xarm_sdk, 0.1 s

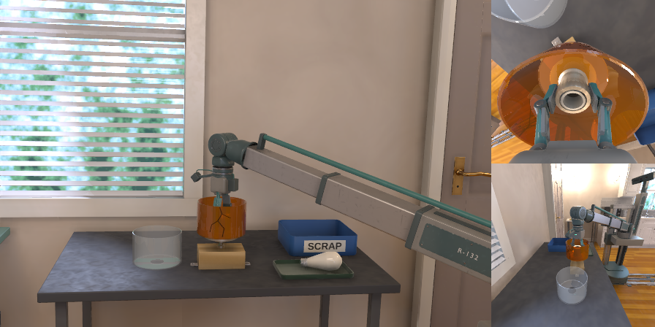R 701 -633 146, 0 0 -100, -52 -85 0, 53. Base. Camera 874 1010 561, -14 -98 -15, -99 14 3
arm.set_servo_cartesian([700.5, -633.3, 145.8, -179.9, -0.1, -31.5])
arm.set_gripper_position(465)
base.move(0.0, 0.0, 0.0)

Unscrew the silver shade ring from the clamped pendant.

arm.set_servo_cartesian([699.9, -634.1, 146.8, -179.9, -0.1, -19.0])
arm.set_gripper_position(380)
base.move(0.0, 0.1, 0.0)
